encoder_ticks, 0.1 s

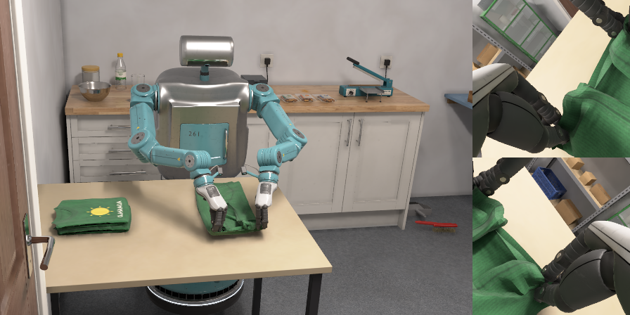R joints 81 7 -57 54 41 -62 21, 720 -47 41, 5 2 -100, 94 34 5, 0, tips 14 37 125, 21 49 125, 3 46 125. L joints 80 15 -60 62 44 -63 24, 716 95 41, 4 -1 -100, -96 29 -4, 0, tips 15 -37 125, 21 -50 126, 3 -46 125. Torso joints 205. Base. Camera 2229 -355 856, -91 22 -35, 21 98 5
2966,2125,1401,2665,2517,1348,2281,0,14,37,125,21,49,125,3,46,125,2962,2217,1368,2749,2547,1335,2322,0,15,-37,125,21,-50,126,3,-46,125,205,0,0,2048

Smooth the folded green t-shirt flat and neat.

2963,2155,1399,2738,2496,1343,2320,0,18,65,112,19,31,116,5,39,120,2969,2246,1358,2808,2537,1340,2358,0,18,-66,112,19,-30,117,5,-38,121,205,0,0,2048
